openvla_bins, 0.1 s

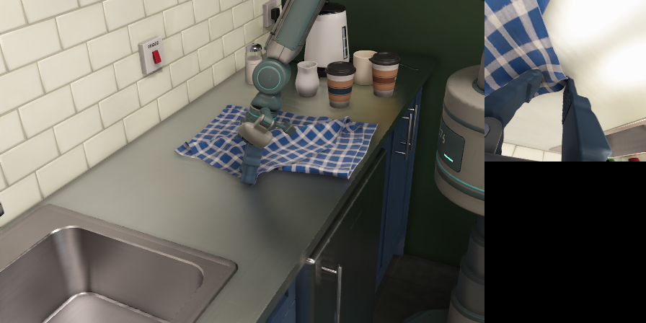R 13 38 1250, -20 90 38, 1 39 -92, 41. Camera 1564, -5 -87 -48

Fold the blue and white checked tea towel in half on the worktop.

128 127 132 126 128 127 87
